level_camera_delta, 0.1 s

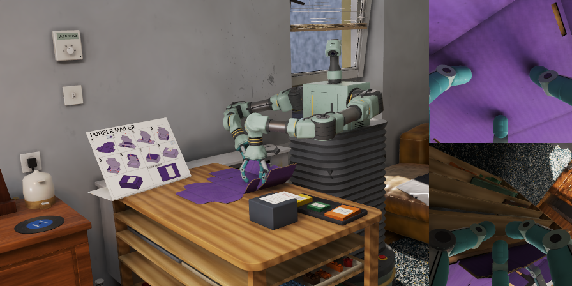R 157 538 2128, 38 75 -54, 45 -66 -60, 14, tips 0 -15 147, 13 7 146, -13 7 146. L 150 549 1890, 0 100 0, 56 0 -83, 71, tips 0 44 147, 38 -21 146, -37 -21 146. Base. Camera 1312, -1 20 98, 100 6 0

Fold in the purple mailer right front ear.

R502505499499503498501t500499500i500500500m500500500 L501516500500500500501t500501500i500500500m500500500 B500500500
